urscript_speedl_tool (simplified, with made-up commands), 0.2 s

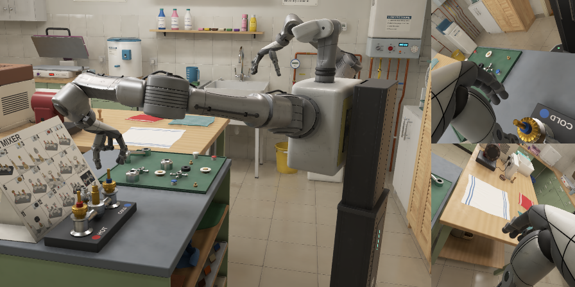R 232 226 1918, 0 100 0, -86 0 52, 104, tips 9 -10 133, 25 112 135, 7 113 135, -11 113 131. L -322 430 1233, 0 100 0, -68 0 -73, 58, tips 13 -14 134, 26 -88 135, 7 -88 135, -11 -43 71. Base. Camera 1464, 0 28 96, 100 -2 0

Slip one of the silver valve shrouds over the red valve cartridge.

right: speedl(in_tool([0.000, 0.000, 0.000, 0.00, 0.00, 0.00]), a=5)
right: rq_move(0)
right: set_thumb([0.000, 0.000, 0.000])
right: set_index([0.000, 0.000, 0.000])
right: set_middle([0.000, 0.000, 0.000])
right: set_ring([0.000, 0.000, 0.000])
left: speedl(in_tool([-0.122, -0.140, -0.033, 0.00, 0.01, 0.72]), a=5)
left: rq_move(113)
left: set_thumb([0.000, 0.000, 0.000])
left: set_index([0.000, 0.000, 0.000])
left: set_middle([0.000, 0.000, 0.000])
left: set_ring([0.000, 0.000, 0.000])
set_base([0.000, 0.000, 0.00])
